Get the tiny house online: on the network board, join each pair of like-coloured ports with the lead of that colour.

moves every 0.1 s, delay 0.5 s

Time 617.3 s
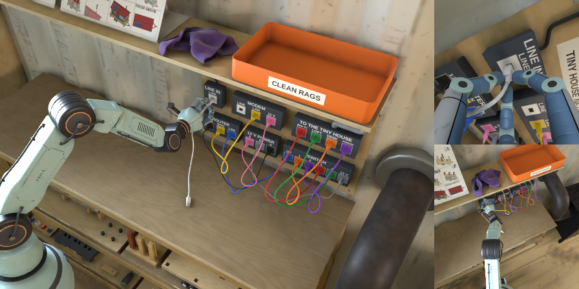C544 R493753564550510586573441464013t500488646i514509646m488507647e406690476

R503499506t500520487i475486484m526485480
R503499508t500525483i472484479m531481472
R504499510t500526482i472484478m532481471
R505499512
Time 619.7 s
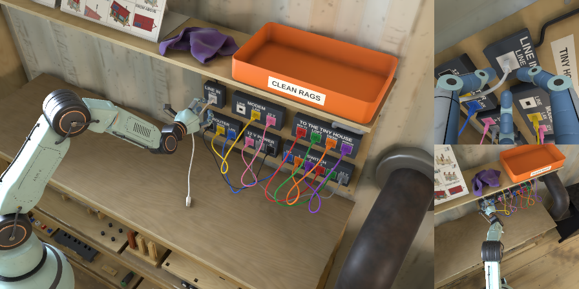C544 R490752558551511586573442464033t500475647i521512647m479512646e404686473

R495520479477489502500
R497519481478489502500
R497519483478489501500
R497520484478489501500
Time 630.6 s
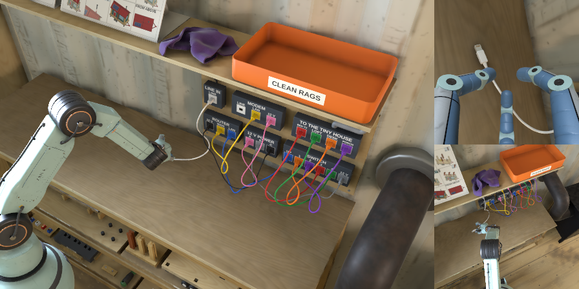C544 R450799553495563578589467532033t500475647i521512647m479512647e407691478

R497513504500498500500
hold
hold
hold
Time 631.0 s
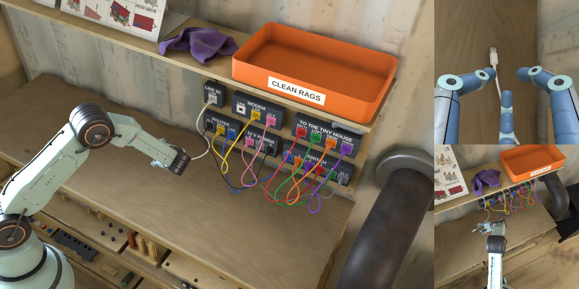C544 R451801550465559573570464562033t500475647i521512647m479512647e418703478

R500501506499493499500
R500503512498485498500
R501505513498482498500
R500504512498483498500
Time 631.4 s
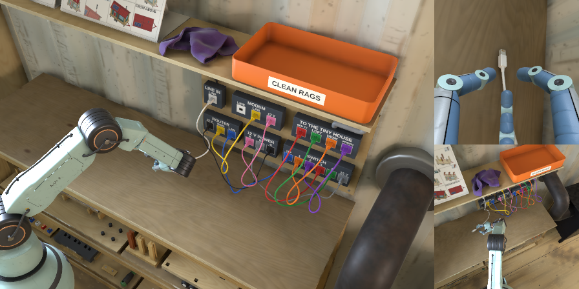C544 R449807551460559571565464567033t500475647i521512647m479512647e421708480

R499503510498483497500
R499504510497483497500
R499504511497483497500
R499504511498483498500
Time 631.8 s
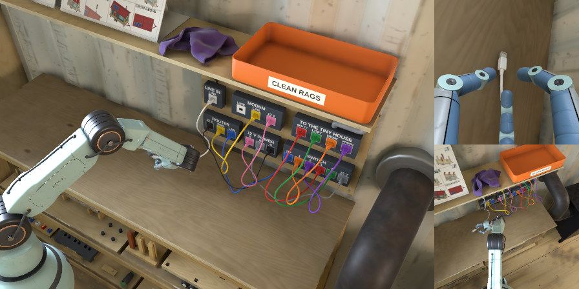C544 R449808554452561563554464576033t500475647i521512647m479512647e422712482

R499504511498483498500
R498505510498484498500
R491507509499490498500
R485508508
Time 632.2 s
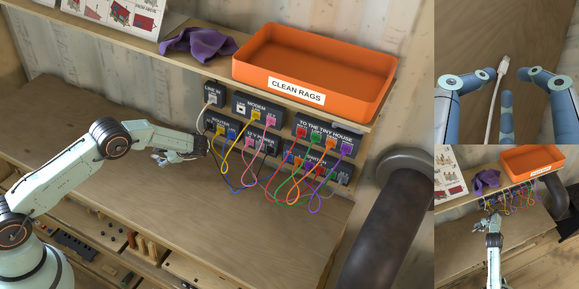C544 R449810558440565546531466589033t500475647i521512647m479512647e424722488

R486508506
R491509504
R495510503
R496509502
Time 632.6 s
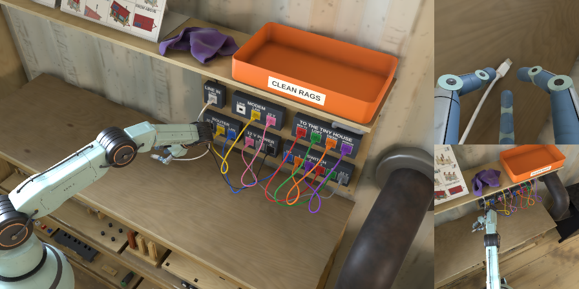C544 R448812562433569528508469595033t500475647i521512647m479512647e425738494

R497505501
R499502500
Rm498499500
hold
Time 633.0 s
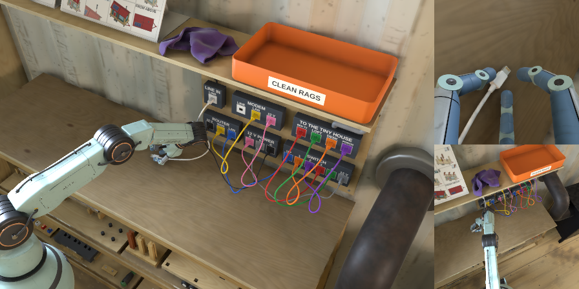C544 R442816565433569528506468595033t500475647i521512647m479512647e423738496

Rt500505500i495497500m504496500
R500501498t500511500i490494500m509493500
R500502497t500511500i489494500
R500502498t500502500i498499499m501498499
R500502499t500503498i495497497m505496497
R500503500t500505496i493496495m508493494
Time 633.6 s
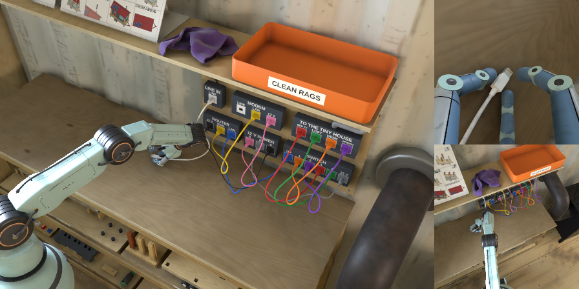C544 R442817565433569528507468595032t500476646i521512647m481513646e423738497

R500503500t500508496i490494494m511492494
Rt500507497
Rm509491495
R500499500i496498498m509490494
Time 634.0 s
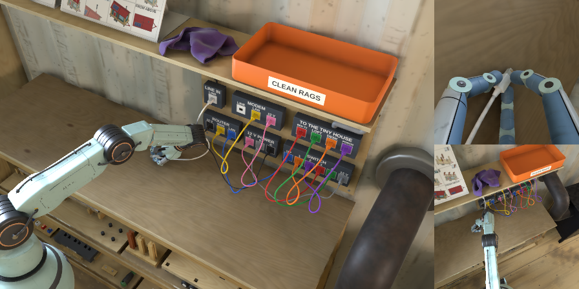C544 R442818564433569528507468595014t500485647i512507647m487509647e423738497

R500497500
R500497500
Rt500507497i498499500
hold
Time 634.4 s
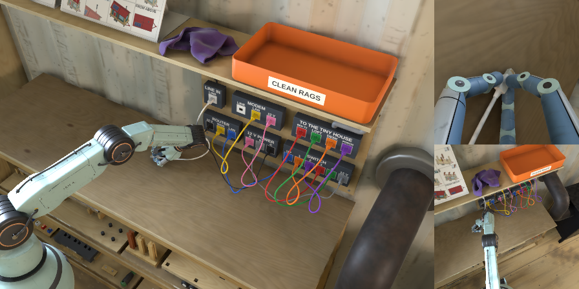C544 R442818564433569528507468595008t500486645i506504642m489509645e423738497

hold
hold
R503490501t500509496i496499498m511488493
R506479501t500510495i495498497m512487492
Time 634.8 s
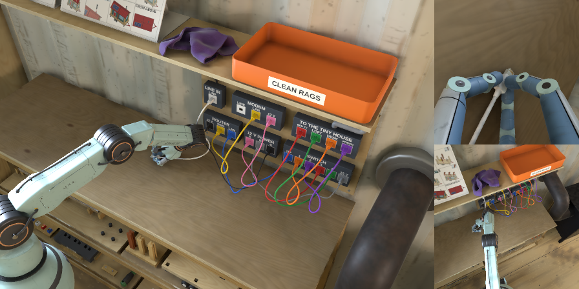C544 R442818564433569528507468595007t500486645i505503642m488509646e423737497

R508470494501504500500i495498496m512487491
R510464485501508501500t500511495
R515462473502512502500i496498497
R518465464502516502500
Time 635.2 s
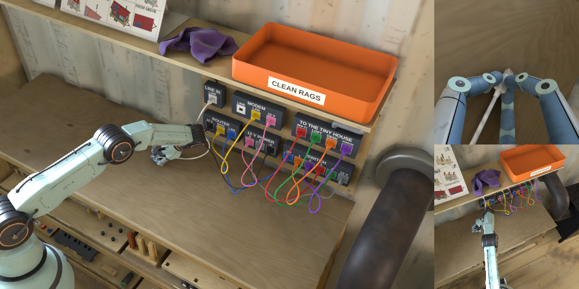C544 R442817564433569528507468595007t500486646i505503642m488508646e423737497

R520468458503520502500
R521470456503523502500i498498499m513487491
R522470457503524502500
R522470461503524502500
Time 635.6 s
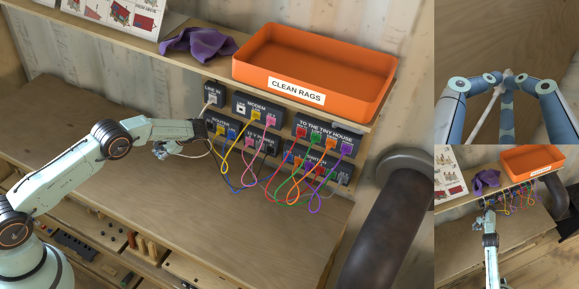C544 R445805561435569532512467594006t500486646i503502641m488508646e423728493

R523470466503525502500
R525469471503525502500
R527469476503525503500
R531469480503525503500t499511494m512486490
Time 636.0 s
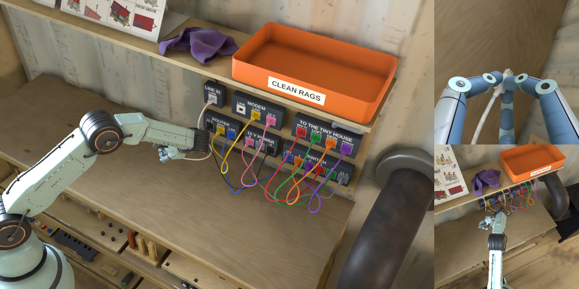C544 R454791544446565554540464584006t500486646i503502641m488508646e421706477

R534469485503525502500
R536470490503525502500
R539471498504525502500
R542472506504525502500t499511494i499499499
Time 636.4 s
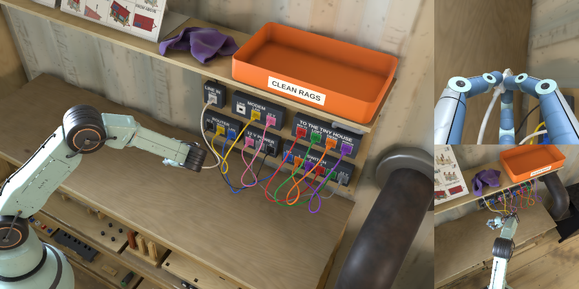C544 R465777530468560573569462561006t500486646i503502641m488508646e416692464

R544477515503525502500
R546481524503524501500
R547487528503522501500t499511494i500499500m513486490
R543492530502518501500
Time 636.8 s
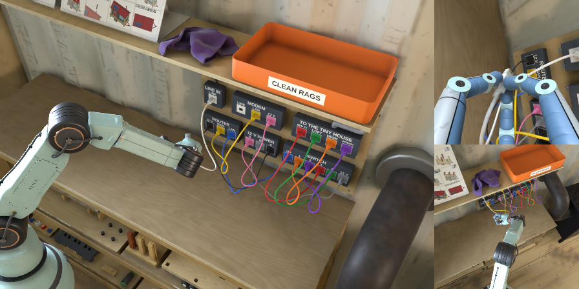C544 R480764523496555583588463529006t500486646i503502641m488507646e410684457

R534496531502513500500
R524499530501508500500
R515500526
R509500521500501499500
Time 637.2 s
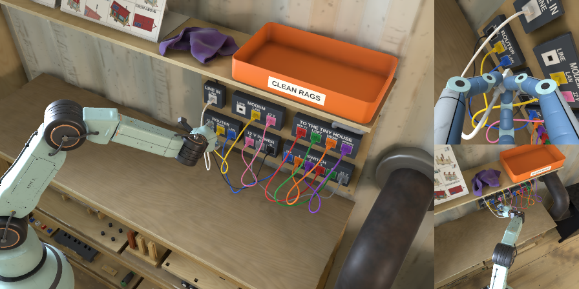C544 R500753528525551582593465493006t500486645i503502641m488507646e408683459

R505500512t499511495i501499501m513485490
R501501505
hold
Rt499512494
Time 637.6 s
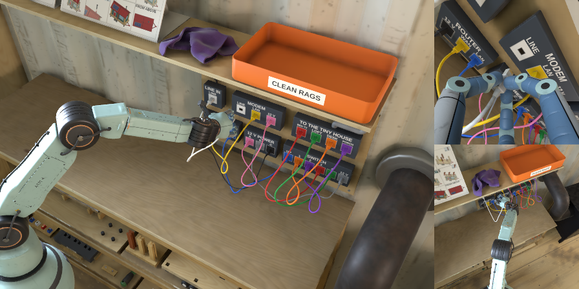C544 R516750541540550577591468473006t500485645i504502641m488507646e414690465

hold
hold
R503499506499499497500
R505499512497498495500
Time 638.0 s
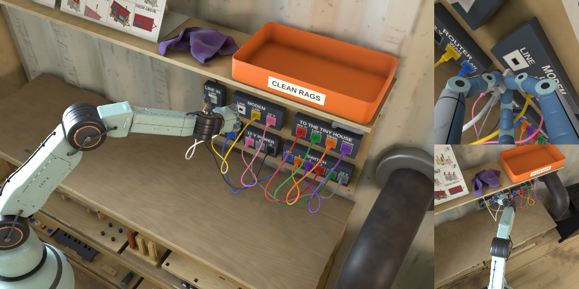C544 R518750547542549576590467472006t500485646i505502642m488507646e416693468

R505499513496498494500t499512494i499500500m513485489
R504499511497498494500t499513494
R503499506t499513494
R502500502t499512494m512485490
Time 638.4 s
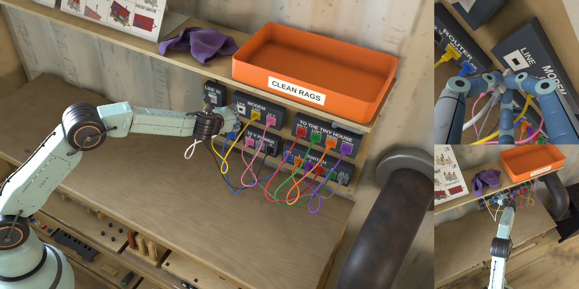C544 R518750547542549576590467472006t500485646i505502642m488507646e416693468

hold
R501501501
R501501501
R502502501
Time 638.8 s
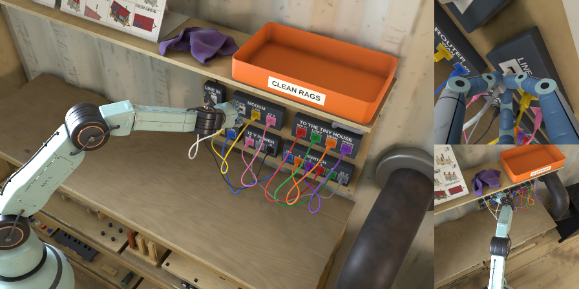C544 R520750552543549575588458477006t500485646i505502642m488507646e417696470

Rt499512494
R501501501t499512494
R502501502t499512494
Rt499512494
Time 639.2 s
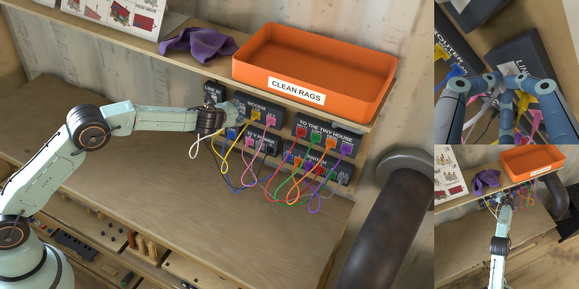C544 R521750552544549575588458477006t500485646i505502642m488507646e417697471

R502501502t499512494
R502500503t499512494
R502500504t499512494
Rt499512494
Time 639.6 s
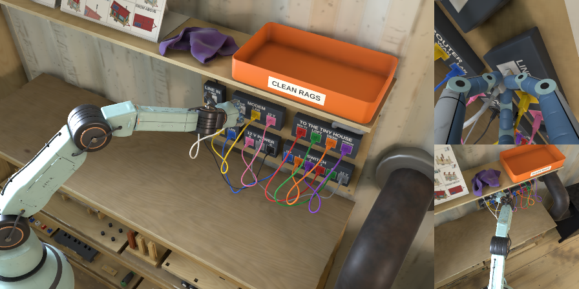C544 R521750552544549575588458477006t500485646i504502642m488507646e418697471

Rt499512494
Rt499512494
Rt499512494
Rt499512494
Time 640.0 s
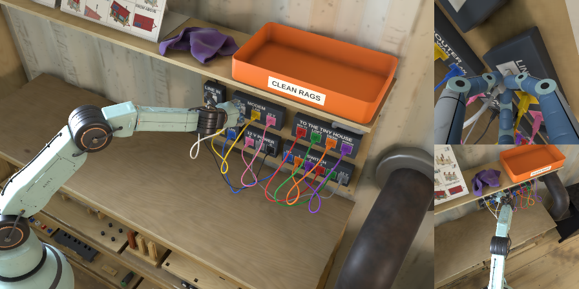C544 R522750553544549576588458477007t500485646i505502642m487506646e418698471

Rt499512494m513486490
R503500505499500500500t499513494i499499499
R504500506498500500500t499513494
R504501507t499513494
R504501507t499513494
Rt499513494
R503501506t499513493
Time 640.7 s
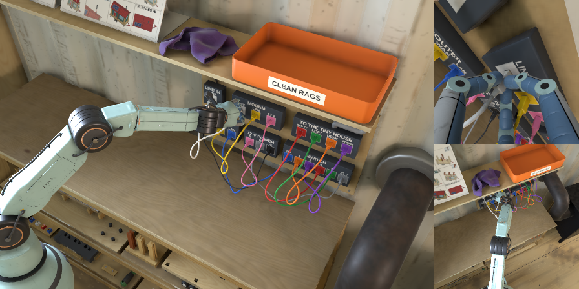C544 R522750553544549575588458477006t500485646i504502642m487506646e418698471

Rt499513493
Rt499513493
Rt499510495m511490493
R502501504500500500500t500503499m504496498
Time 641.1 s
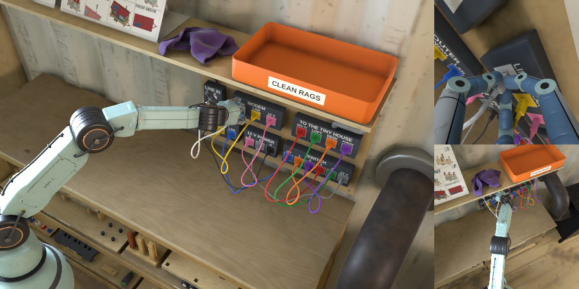C544 R523750554543551574588457478006t500485646i504501642m487506645e419700472

R501501502t500499500i501501500m499501500
R500501501t500498500i503502500m498501500
R500501501501500500500
R499502499504499498500t500499500
R498503497507499497500
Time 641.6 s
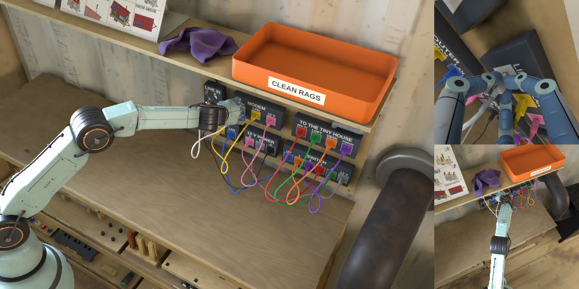C544 R523750554543551574588457478007t500485645i504501642m487506645e419700472

R498502496508500496500
R498502496508501495500
R497503496508501495500
R497503495508500495500
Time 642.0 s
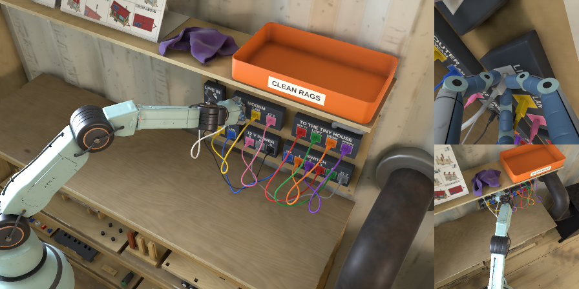C544 R522750554543550575588458478012t500482646i506503641m485508646e419699472

R496504494508500495500i499499500
R496504494509500494500
R495505493512500493500
R495506493514501492500t500501500i497498499
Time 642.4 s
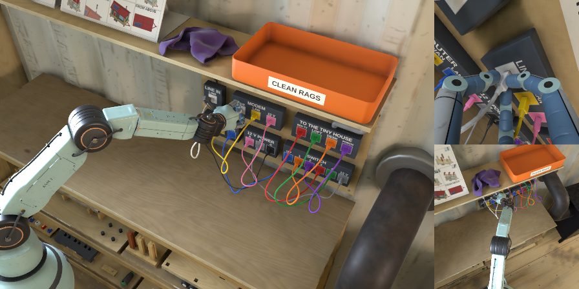C544 R522751553546538580585455472013t500482646i507503642m485507646e418698471

R498504495509501494500
Rt500501500i496498498
hold
hold
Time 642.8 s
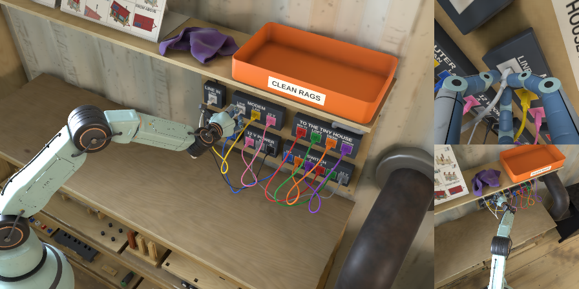C544 R520752551549522584581452466014t500482646i509504643m485507646e418697470

R499501500t500503501i504504503m503500501
R499502501i505504503
Rt500504501m504500501
Rt500505500m504498500
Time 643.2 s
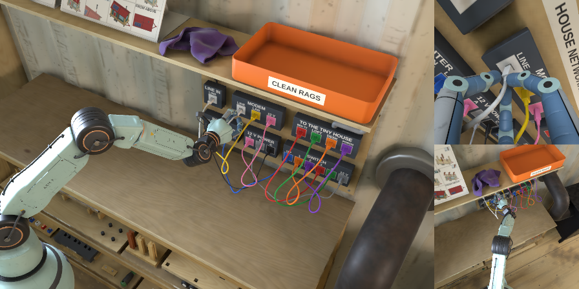C544 R519752549550510586577451460013t500483646i508503643m485507646e420699470

Rt500505500i501501501m505497500
Rt500505500m505497500
R500499500t500505500m505497500
R501497500t500505500m505497500
R502497501t500500499m505497500
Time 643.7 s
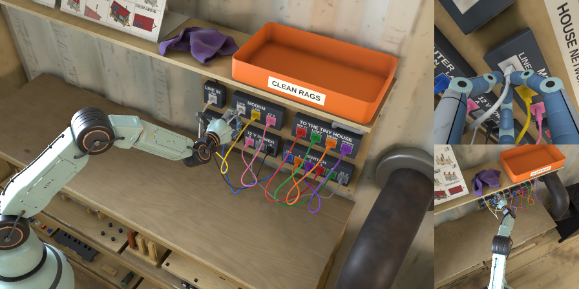C544 R519753549550510586577451460012t500487647i513507646m488507647e420699470

R503497503t500506497i493496497m508495496
R503498506t500517490i480489488m520489485
R504498508t500526484i471483478m530484474
R504498511t500527481i470483475m532483470
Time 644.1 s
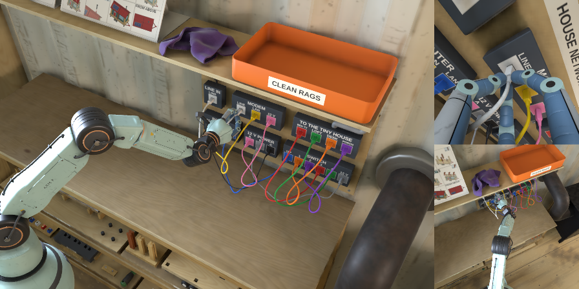C544 R519753549550510586578451460005t500492647i514508647m492504647e420699470

R505498513m532483471
R506498515t500527482
R507498516
R507497516
